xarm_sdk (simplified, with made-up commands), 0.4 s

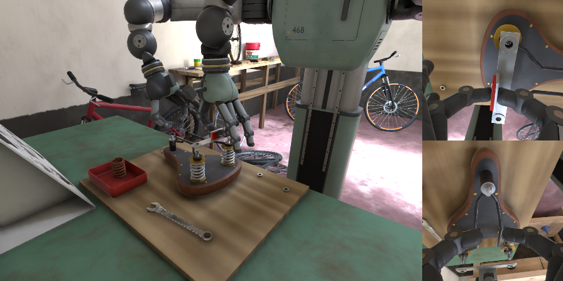R 457 -245 133, -9 41 -91, -100 -5 7, 21, tips 0 -20 129, 23 103 129, 0 18 130, -23 102 129. L 473 -84 148, 1 6 -100, -9 -99 -6, 1, tips 0 12 129, 23 -78 145, 0 -7 130, -23 -77 145. Base. Camera 891 248 368, -70 -59 -40, -65 76 0
right.set_servo_cartesian([456.7, -245.1, 133.2, 175.5, 24.7, -88.8])
right.set_gripper_position(141)
right.move_thumb(0.0, -20.2, 128.9)
right.move_index(23.0, 102.6, 128.9)
right.move_middle(0.0, 18.4, 130.4)
right.move_ring(-23.0, 102.2, 129.2)
left.set_servo_cartesian([472.7, -83.6, 148.4, -176.5, -0.1, -5.3])
left.set_gripper_position(10)
left.move_thumb(0.0, 12.3, 128.5)
left.move_index(23.0, -77.9, 144.9)
left.move_middle(0.0, -6.9, 130.2)
left.move_ring(-23.0, -77.2, 144.8)
base.move(0.0, 0.0, 0.0)

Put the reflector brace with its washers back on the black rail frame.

right.set_servo_cartesian([456.7, -244.4, 133.5, 175.5, 24.7, -88.8])
right.move_thumb(0.0, -20.8, 128.5)
right.move_index(23.0, 103.1, 129.5)
right.move_middle(0.0, 18.5, 130.3)
right.move_ring(-23.0, 102.0, 129.3)
left.set_servo_cartesian([473.3, -84.1, 137.0, -176.7, -0.2, -5.2])
left.set_gripper_position(0)
left.move_thumb(0.0, 3.6, 123.5)
left.move_index(23.0, -77.1, 145.0)
left.move_middle(0.0, 6.9, 121.9)
left.move_ring(-23.0, -77.2, 144.7)
base.move(0.1, 0.1, 0.0)
